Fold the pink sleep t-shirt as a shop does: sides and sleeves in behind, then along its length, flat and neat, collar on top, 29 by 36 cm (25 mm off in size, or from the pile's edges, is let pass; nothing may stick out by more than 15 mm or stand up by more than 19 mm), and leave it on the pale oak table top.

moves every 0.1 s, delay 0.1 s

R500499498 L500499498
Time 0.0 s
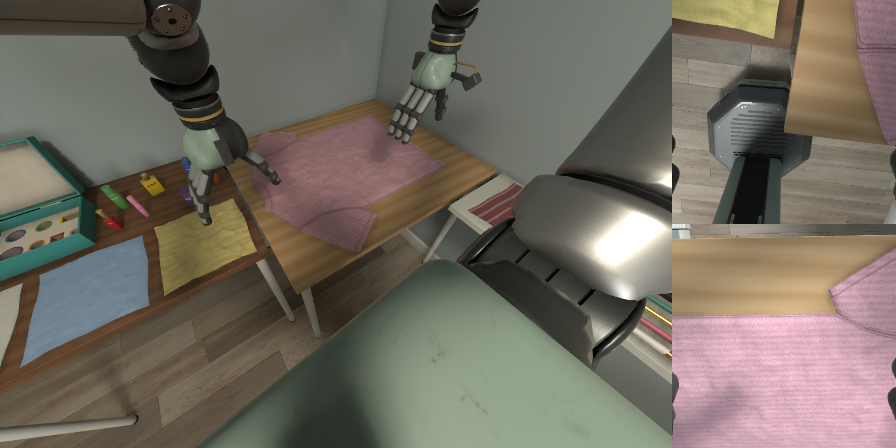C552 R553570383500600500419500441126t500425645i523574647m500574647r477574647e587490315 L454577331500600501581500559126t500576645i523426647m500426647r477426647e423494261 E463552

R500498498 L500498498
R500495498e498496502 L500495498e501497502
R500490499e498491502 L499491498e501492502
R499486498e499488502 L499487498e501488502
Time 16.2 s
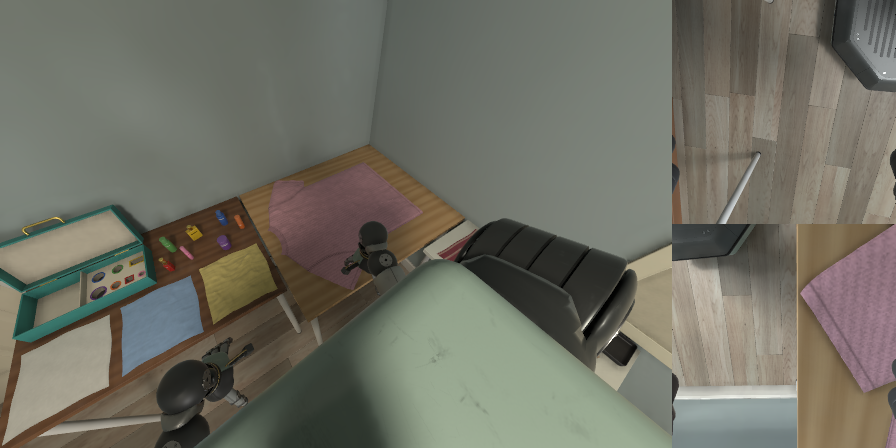C552 R525681337500600500441500581126t500425645i523574647m500574647r477574647e554636252 L432678264494599513556514418126t500576645i523426647m500426647r477426647e454632169 E463552

L508507476491498496500
L506505482494499497500e509497496
L505503487496499498500e508498498
L503501493497499499500
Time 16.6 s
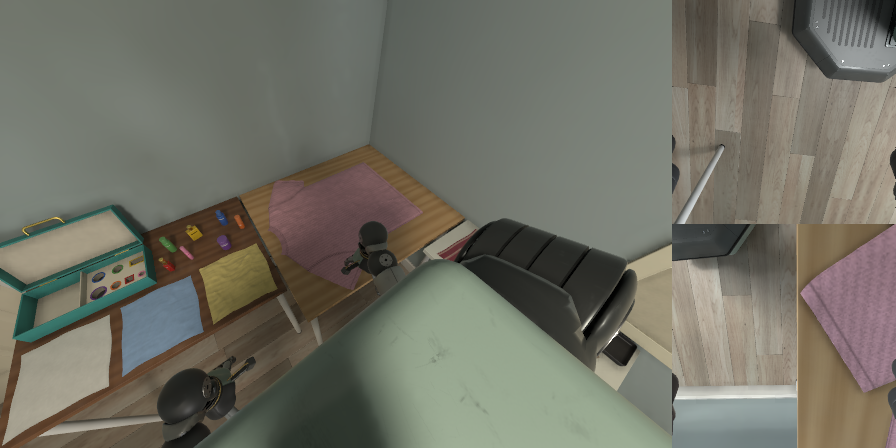C552 R525681337500600500441500581126t500425645i523574647m500574647r477574647e554636252 L435681253500600501559501419126t500576645i523426647m500426647r477426647e460631166 E463552

hold
L500499499
hold
hold
hold
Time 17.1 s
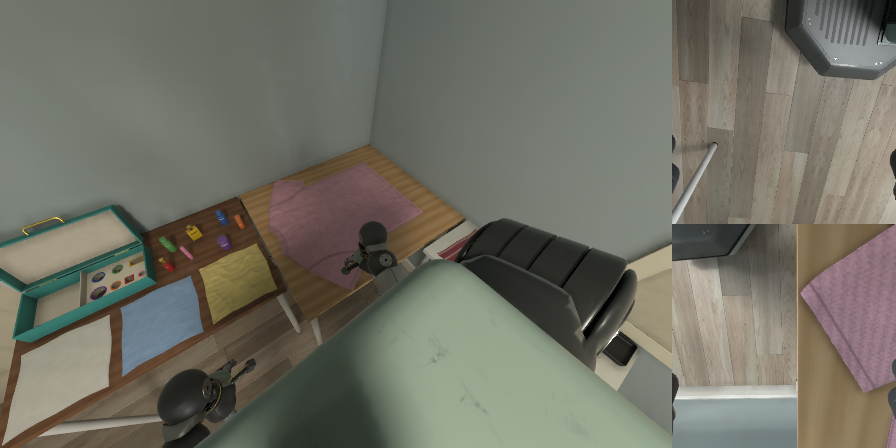C552 R525681337500600500441500581126t500425645i523574647m500574647r477574647e554636252 L436681253500600500559500419126t500576645i523426647m500426647r477426647e460631166 E463552

hold
hold
L501499499
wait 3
B500497500
B500488500
B500476500
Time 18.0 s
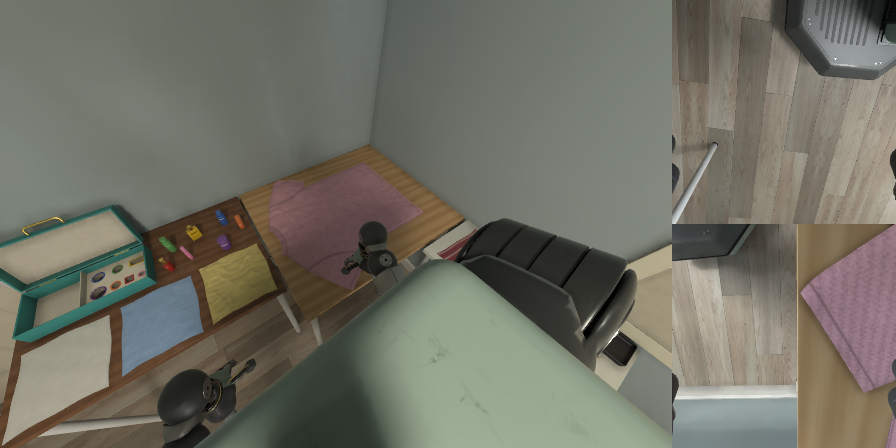C552 R526681337500600500441500581126t500425645i523574647m500574647r477574647e555636253 L436681253500600500559500419126t500576645i523426647m500426647r477426647e460631166 E463552

B500464500
B500454501
B500446501
B500441501
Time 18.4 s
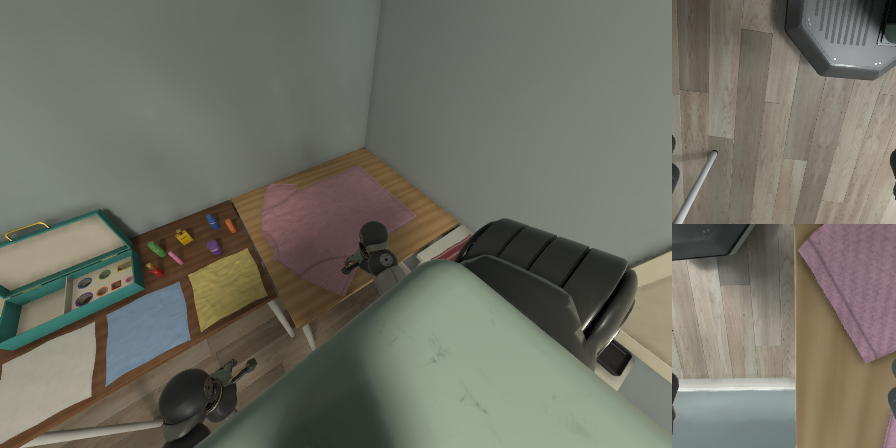C552 R526681338501600500441500581126t500425645i523574647m500574647r477574647e555636253 L437681253500600500559500419126t500576645i523426647m500426647r477426647e460631167 E463552

B500438500
B500437500
B500439501
B500442501
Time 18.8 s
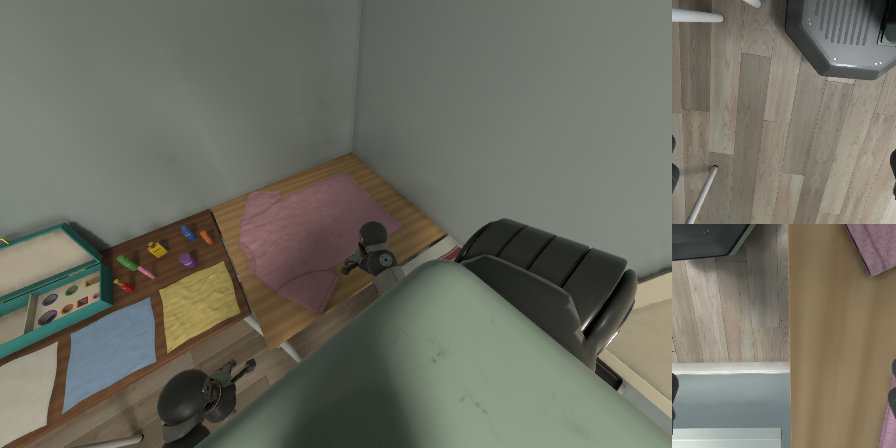C552 R525681337500600500441500581126t500425645i523574647m500574647r477574647e554636252 L436681253500600500559500419126t500576645i523426647m500426647r477426647e459631166 E463552

B500448500
B500456500
B500466501
B500476501
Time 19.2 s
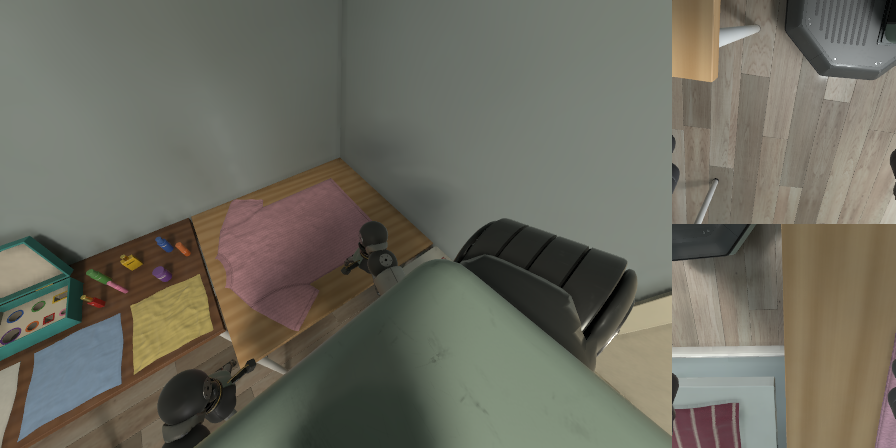C552 R525681337500600500441500581126t500425645i523574647m500574647r477574647e553636251 L435681252500600499559500419126t500576645i523426647m500426647r477426647e458631165 E463552

B500488500
B503495499
B509491498
B517481497
